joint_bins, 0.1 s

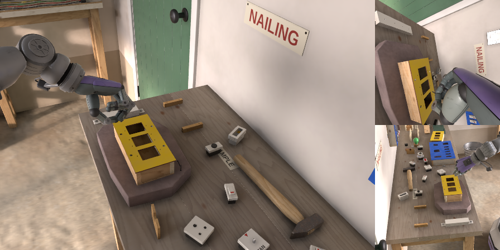R joints -32 89 3 -41 -60 12, 601 195 155, 19 -54 -82, 94 33 0, 0, tips 18 42 103, 21 52 102, 5 52 106, -8 30 73, -17 32 65. Torso joints 655. Base. Camera 481 -378 601, 37 70 -62, 90 -44 3

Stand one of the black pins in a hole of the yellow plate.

128 130 128 129 127 127 0 128 128 128 128 128 128 128 128 128 128 128 128 128 128 128 124 128 128 128
